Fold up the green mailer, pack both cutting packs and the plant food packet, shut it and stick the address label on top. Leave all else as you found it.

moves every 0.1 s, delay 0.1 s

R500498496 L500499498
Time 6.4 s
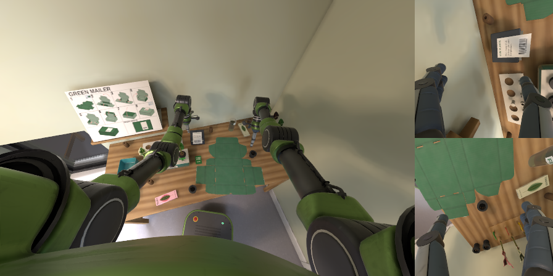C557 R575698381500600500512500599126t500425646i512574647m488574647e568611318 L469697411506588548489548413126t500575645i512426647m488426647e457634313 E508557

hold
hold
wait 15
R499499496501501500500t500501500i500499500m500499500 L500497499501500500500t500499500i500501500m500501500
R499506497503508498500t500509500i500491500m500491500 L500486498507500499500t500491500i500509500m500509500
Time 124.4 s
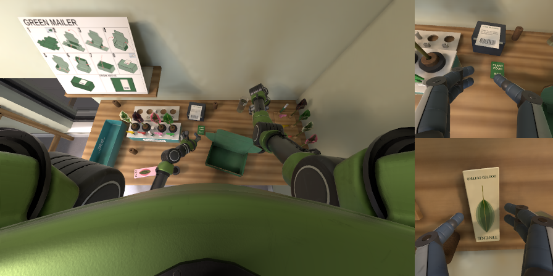C569 R592720386500600500400500496072t500455646i512544647m488544647e564636305 L476699332501562579600502497034t500526645i512475647m488475646e436646207 E500569

R500451485
R500453485
R500467488
R500482493
hold
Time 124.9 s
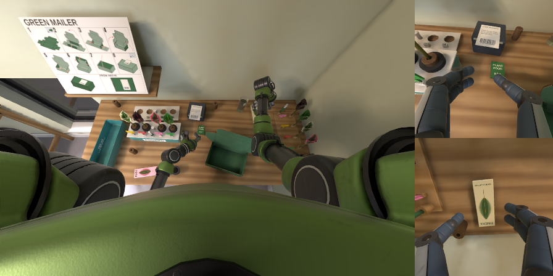C569 R592702382500600500400500496072t500455646i512544647m488544647e563643296 L476699332501562579600502497034t500526645i512475647m488475646e436646207 E500569

hold
hold
R499510504
R499522509
R499536512
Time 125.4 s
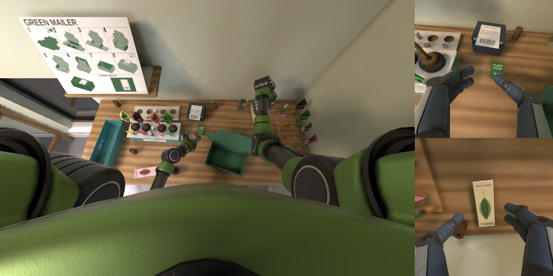C569 R592703382500600500400500496072t500455646i512544647m488544647e563643295 L476699332501562579600502497034t500526645i512475647m488475646e436646207 E500569

R500544512
R500544509
R499540505
R499530501
R499521499
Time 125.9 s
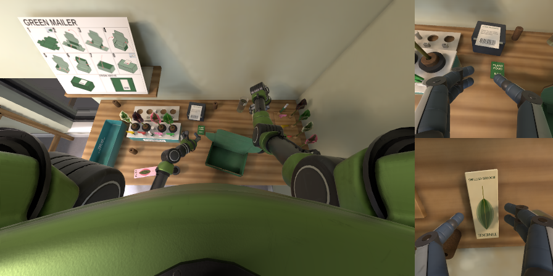C569 R592721386500600499400500496072t500455646i512544647m488544647e564637304 L476699332501562579600502497034t500526645i512475647m488475646e436646207 E500569

R500512499
R500507499
hold
hold
hold
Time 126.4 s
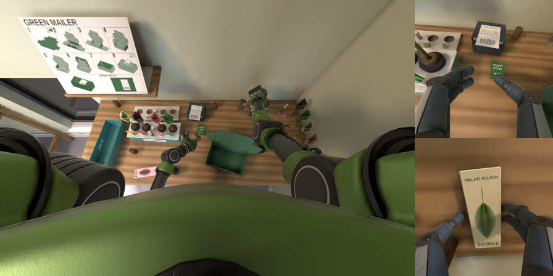C569 R592725386500600500400500496072t500455646i512544647m488544647e565634307 L476699332501562579600502497034t500526645i512475647m488475646e436646207 E500569

hold
R500485499
R500470498
R500457494
R500452489
R500451485
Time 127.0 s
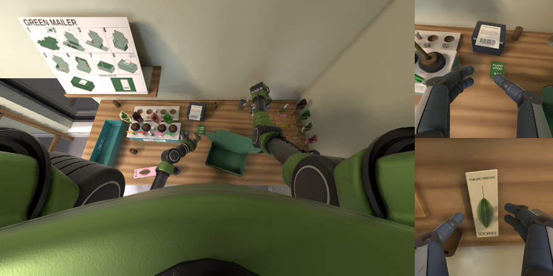C569 R592716386500600500400500496072t500455646i512544647m488544647e564638303 L476699332501562579600502497034t500526645i512475647m488475646e436646207 E500569

R500453485
R500467488
R500482493
hold
hold
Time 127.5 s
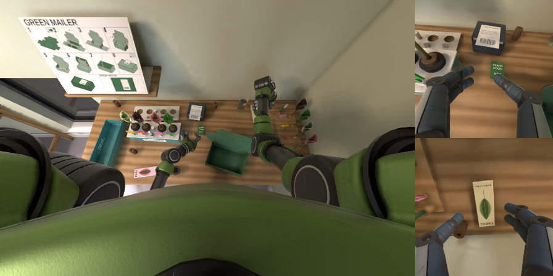C569 R592702382500600500400500496072t500455646i512544647m488544647e563643295 L476699332501562579600502497034t500526645i512475647m488475646e436646207 E500569

hold
R499510504
R499522509
R499536512
R499544512
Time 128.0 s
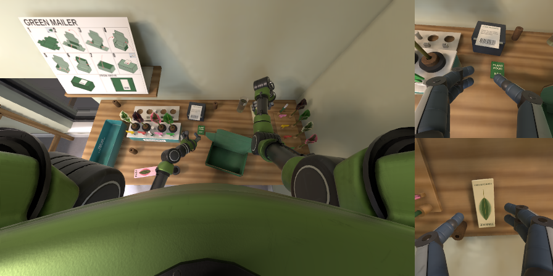C569 R592706383500600500400500496072t500455646i512544647m488544647e563642297 L476699332501562579600502497034t500526645i512475647m488475646e436646207 E500569

R499544509
R499540505
R500530501
R500521500
R500512500
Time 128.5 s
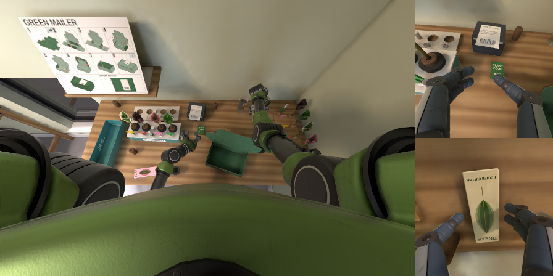C569 R592723386500600499400500496072t500455646i512544647m488544647e564636305 L476699332501562579600502497034t500526645i512475647m488475646e436646207 E500569

R500507499
hold
hold
hold
Rt500504500i500496500m500496500 L500499492491499500500
Rt500505500i500495500m500495500 L500498483481499500500
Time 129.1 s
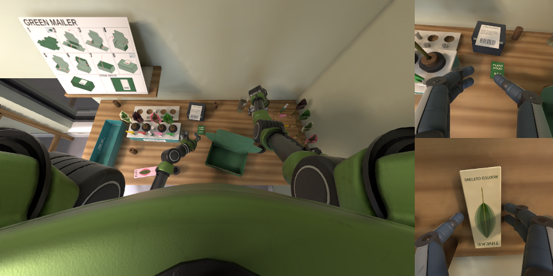C569 R592725386500600500400500496072t500455646i512544647m488544647e565634307 L476699332501562579600502497034t500526645i512475647m488475646e436646207 E500569

Ri500495500 L500497474469498499500
Rt500505500i500495500m500495500 L500497468463497499500
Rt500505500i500495500m500495500 L499498470464496500500
Rt500505500i500495500m500495500 L498498475470497500500
Rt500505500i500495500m500495500 L498499484481498500500
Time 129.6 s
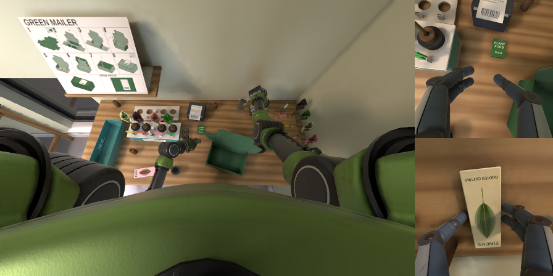C569 R592725387500600500400500496059t500461646i512538647m488538647e565634308 L477699322501587550600500499034t500526645i512475647m488475646e438648211 E500569

Rt500505500i500495500m500495500 L499499491490499500500
R499495499t500505500i500495500m500495500
R499490499t500501500i500499500m500499500
R500481499t500504499i500497499m500498499
R500473499t500508498i500495499m500495499
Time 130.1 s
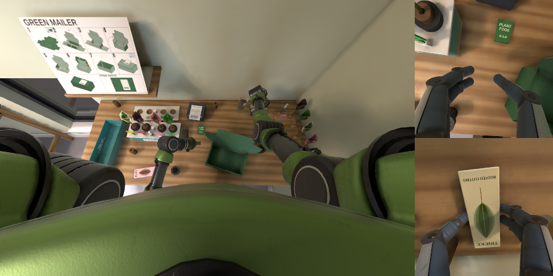C569 R592724386500600500400500496051t500465646i512534647m488534647e564635307 L476699318500594534600500501034t500526645i512475647m488475646e439649214 E500569

R500465499t500510498i500493499m500493499
R502460497m500493499
R515460487i500492499m500492499
R529463476502501499500
R536469470508508498500
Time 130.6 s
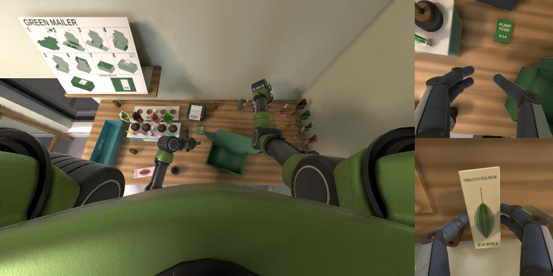C569 R593711386500600500400500496049t500467645i512534647m488534647e564639300 L476699318500594534600500501034t500526645i512475647m488475646e439649214 E500569

R534474471514517496500
R526481476519528496500
R518487482521536498500
R512490487523540500500
R509492489524541503500
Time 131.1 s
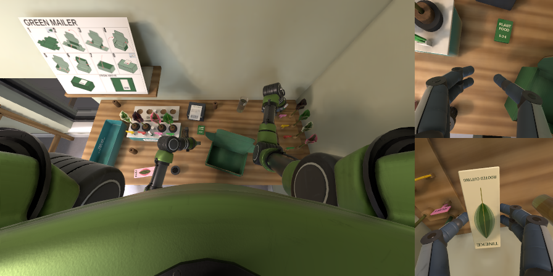C569 R605701376506598518403502522049t500467645i512533647m488534647e566648286 L476699318500594534600500501034t500526645i512475647m488475646e439649215 E500569

R508492488525541505500
R508492486525540507500
R506491486525539509500
R505491485525539512500
R502491485524538515500
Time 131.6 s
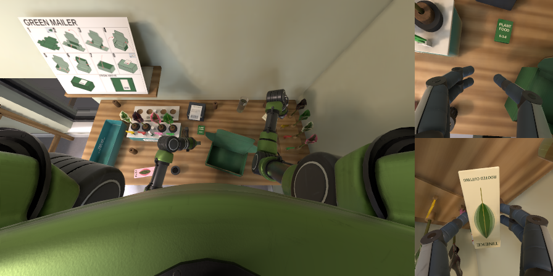C569 R609697372518587545432478570049t500467645i512533647m488534647e565651276 L476699318500594534600500501034t500526645i512475647m488475646e439649214 E500569

R500491485522536517500
R499493489516525513500
hold
hold
R500499499
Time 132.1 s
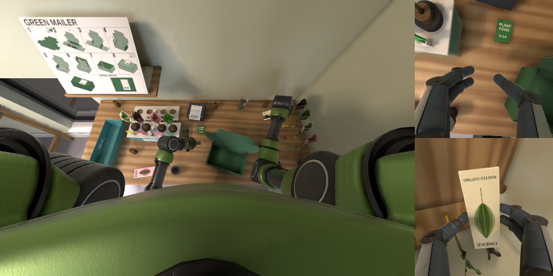C569 R610694367525577558473448581049t500467645i512533647m488534647e564653268 L476699318500594534600500501034t500526645i512475647m488475646e439649215 E500569

R500499499500500500500
hold
R498498496503507505500
R496495492509518513500
R493494489514528521500
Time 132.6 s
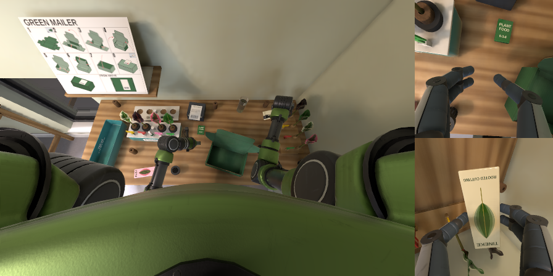C569 R610694367526577559478445581049t500467645i512533647m488534647e564653268 L476699318500594534600500501034t500526645i512475647m488475646e439649215 E500569

R490493488516533526500
R488493488516534528500
R486494488515534530500
R486495489514534531500
R485496489513534531500
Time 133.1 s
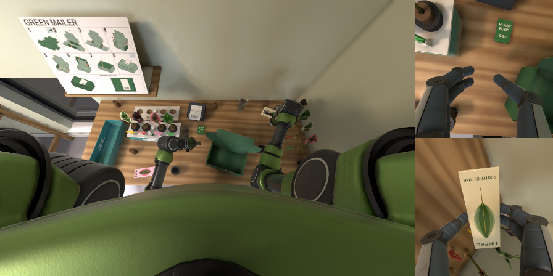C569 R606692363526573563538432563049t500467645i512533647m488534647e563654262 L476699318500594534600500501034t500526645i512475647m488475646e439649215 E500569

R485496490511534532500
R485496490510534532500
R485495491508535532500
R485496491506535532500
R485495492503535532500
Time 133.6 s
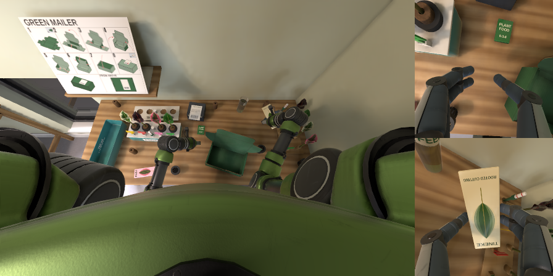C569 R599690359524576561587455522049t500467645i512533647m488534647e561655255 L476699318500594534600500501034t500526645i512475647m488475646e439649215 E500569

R485496492499535532500
R485495493495536531500
R485496493492537530500
R486496493489538527500
R486496493487538525500
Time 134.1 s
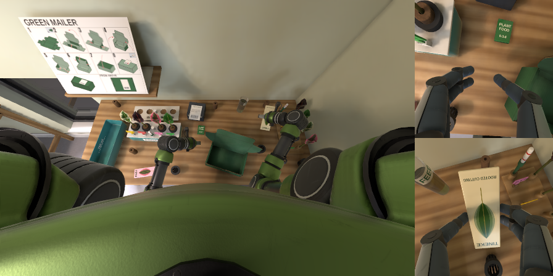C569 R593689356516587546596497472049t500467645i512533647m488534647e559655252 L476699318500594534600500501034t500526645i512475647m488475646e439649215 E500569

R486496494485539523500
R486495494483539521500
R486495494483541518500
R486495494484542515500
R485496493486544511500
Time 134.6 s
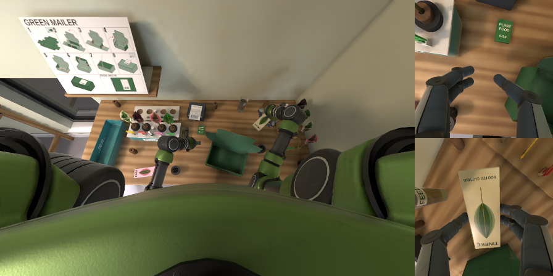C569 R588688353506598518564510424049t500467645i512533647m488534647e560655254 L476699318500594534600500501034t500526645i512475647m488475646e439649215 E500569

R485496492489546508500
R486496492492543506500
R488496494495536504500
R491497496497525502500
R495498497498514501500
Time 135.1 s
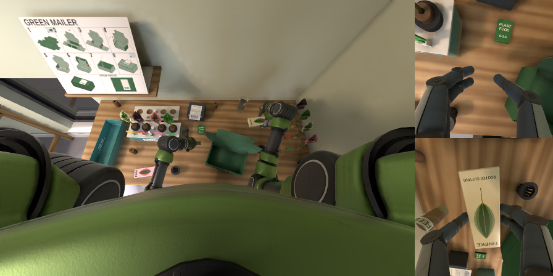C569 R582686350500600502509502400049t500467645i512533647m488534647e559655253 L476699318500594534600500501034t500526645i512475647m488475646e439649215 E500569

hold
hold
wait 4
R499500498
hold
hold
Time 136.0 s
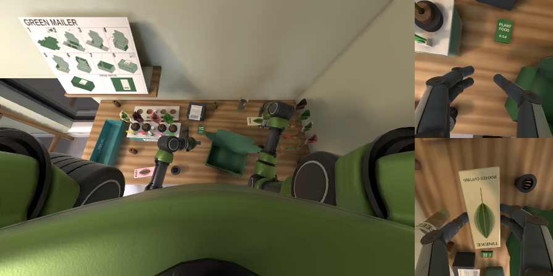C569 R581686349500600500501500400049t500467645i512533647m488534647e558655252 L476699318500594534600500501034t500526645i512475647m488475646e439649215 E500569

hold
B499500499
B492500490
B480502475
R500499497500500500500 B465503457
B453505443
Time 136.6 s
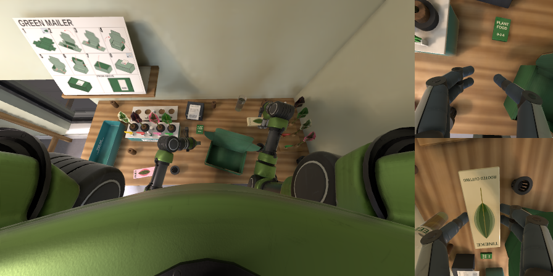C569 R581687348500600500501500400049t500467645i512533647m488534647e558655249 L477699317500594534600500501034t500526645i512475647m488475646e439649212 E500569

B446506434
B445507432
B449506437
R498500504 B458504447
B470503462
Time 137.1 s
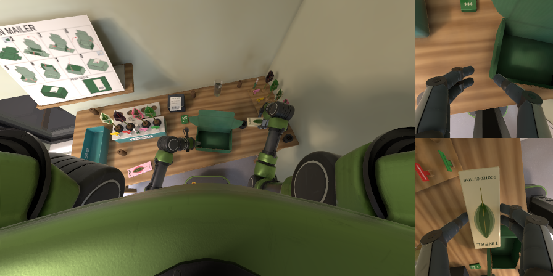C569 R581686350500600501501501400049t500467645i512533647m488534647e557656254 L476699319499594535600500501034t500526645i512475647m488475646e438649217 E500569

B485502480
hold
hold
hold
hold
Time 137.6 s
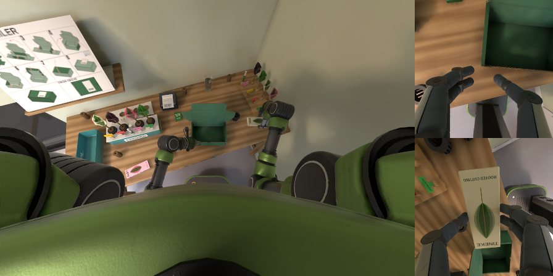C569 R581686350500600500501500400049t500467645i512533647m488534647e559656253 L477699318500594534600500501034t500526645i512475647m488475646e439650215 E500569

hold
hold
hold
hold
hold
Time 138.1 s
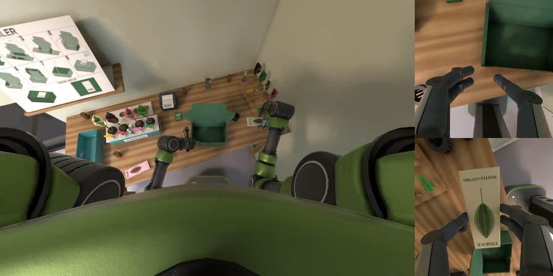C569 R581686349500600500501500400049t500467645i512533647m488534647e558656253 L476699318500594534600500501034t500526645i512475647m488475646e439649215 E500569

hold
hold
hold
R496499496501491500500
R491500494503481499500
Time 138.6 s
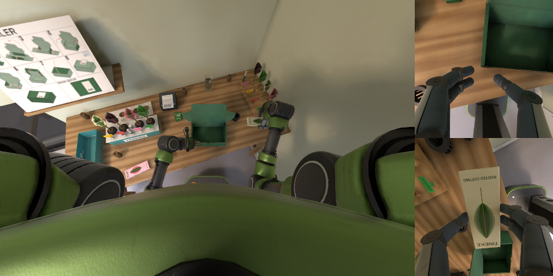C569 R581686349500600500501500400049t500467645i512533647m488534647e558655252 L476699318500594534600500501034t500526645i512475647m488475646e439649215 E500569

R486501492504468498500
R483502490505460497500
R481502489507455496500
R480502488508453496500
R480502488511453494500
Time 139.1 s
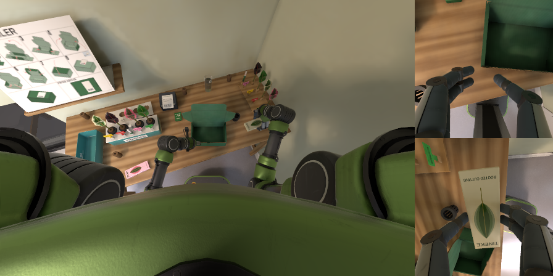C569 R576687346502600506543504410049t500467645i512533647m488534647e557656248 L476699318500594534600500501034t500526645i512475647m488475646e439649215 E500569

R480502488513454492500
R481503488515456490500
R481502488516456489500
R481503488517457487500
R481503488519458486500
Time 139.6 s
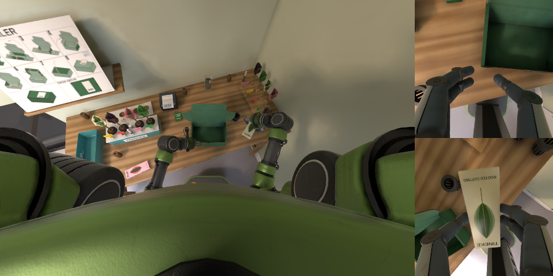C569 R568688342504596526590508456049t500467645i512533647m488534647e555655240 L476699318500594534600500501034t500526645i512475647m488475646e439649215 E500569

R481503488520459484500
R481503488519460482500
R481503488518460480500
R481503488516461478500
R481503488514461477500
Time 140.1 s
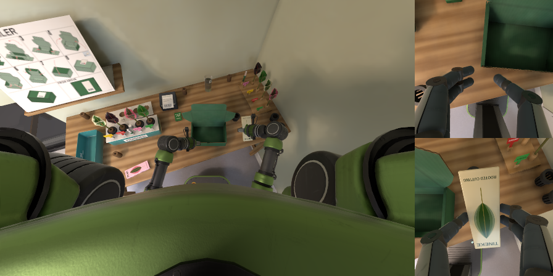C569 R560690338502585553598489514049t500467645i512533647m488534647e552653230 L476699318500594534600500501034t500526645i512475647m488475646e439649215 E500569

R480503489511461475500
R479502489509460474500
R479502490507460473500
R478503491506461473500
R478503492505461472500
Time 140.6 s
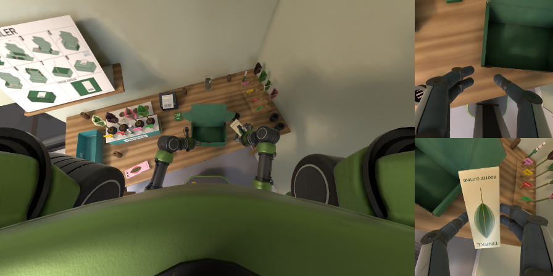C569 R552691334496575566566452558049t500467645i512533647m488534647e554652223 L476699318500594534600500501034t500526645i512475647m488475646e439649215 E500569

R478502494505461472500
R478502495504461472500
R477503497505462472500
R477503498505462472500
R476503499506462472500
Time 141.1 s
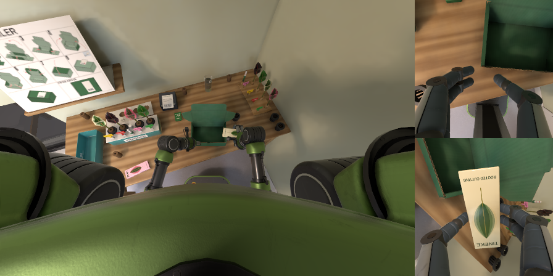C569 R542692331487573567502433574049t500467645i512533647m488534647e561652223 L476699318500594534600500501034t500526645i512475647m488475646e439649215 E500569

R477502500506462472500
R477503502507462472500
R477503503506462472500
R477503505506462472500
R477502506505462472500
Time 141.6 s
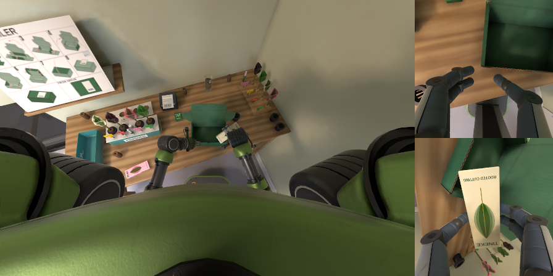C569 R532694332481574565439439551049t500467645i512533647m488534647e567652226 L476699318500594534600500501034t500526645i512475647m488475646e439649215 E500569

R478502507503461472500
R478502507501461471500
R479502507498461472500
R479501507494462472500
R480501508491462474500
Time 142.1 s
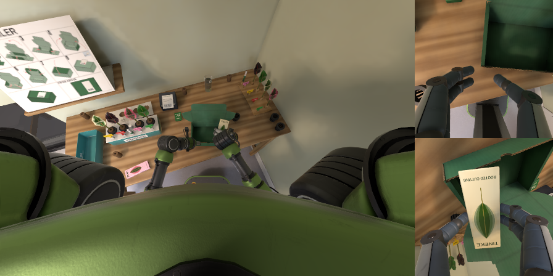C569 R523695334478580555404472502049t500467645i512533647m488534647e568654234 L476699318500594534600500501034t500526645i512475647m488475646e439649215 E500569

R480501508490461474500
R480501508488460476500
R480501507487460477500
R480501507485460480500
R481502507484459481500
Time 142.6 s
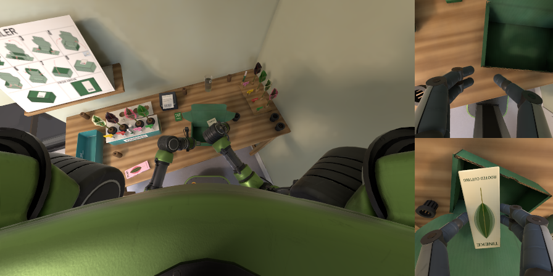C569 R515696337485594531414503450049t500467645i512533647m488534647e561655244 L477699318500594534600500501034t500526645i512475647m488475646e439649215 E500569

R481502508484458484500
R480502508486456486500
R479501508489455490500
R480501507493455493500
R483502505496460496500
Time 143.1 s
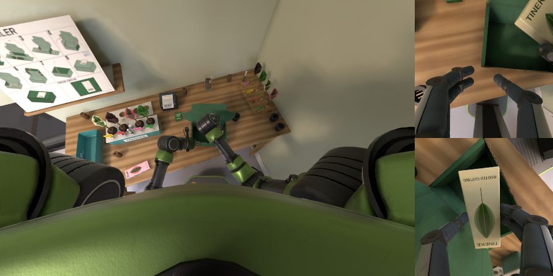C569 R506697340497600504460503409049t500467645i512533647m488534647e553655254 L477699318500594534600500501034t500526645i512475647m488475646e439649215 E500569

R487501504499468499500
R492501502500481500500
hold
R500499499500497500500
R500499499
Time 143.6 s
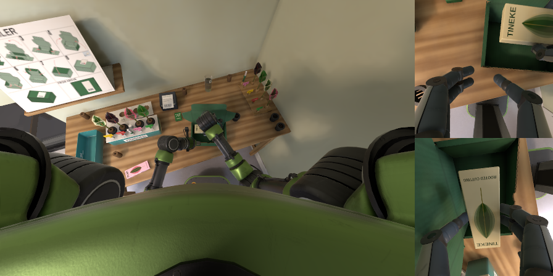C569 R501698342500600500500500400049t500467645i512533647m488534647e552655256 L477699318500594534600500501034t500526645i512475647m488475646e439649215 E500569

hold
hold
R503509499
R505519500
R508530500
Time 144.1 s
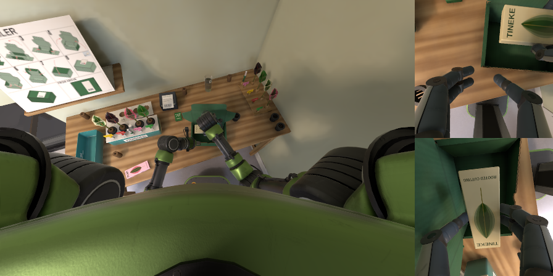C569 R501699342500600500501500400049t500467645i512533647m488534647e552655256 L477699318500594534600500501034t500526645i512475647m488475646e439649215 E500569

R507535501
R506539501
R505540500
R503538500
R502533499
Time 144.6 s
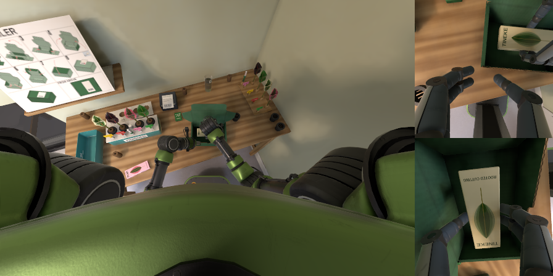C569 R504715342500600500501500400049t500467645i512533647m488534647e553655254 L477699318500594534600500501034t500526645i512475647m488475646e439649215 E500569

R501525499
R500518499
R500511499
R500507499
hold
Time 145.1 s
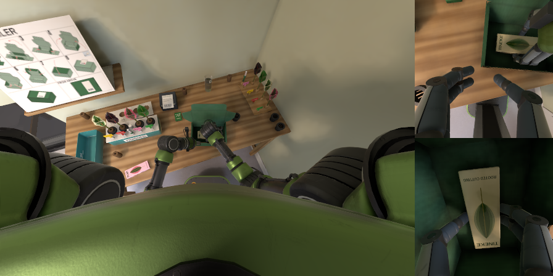C569 R504724342500600500501500400049t500467645i512533647m488534647e553655255 L477699318500594534600500501034t500526645i512475647m488475646e439649215 E500569

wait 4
R501499500
hold
hold
hold
Rt500506499i500494499m500494499 L490491504502500500500
Rt500502500i500498500m500498500 L478483511504500500500
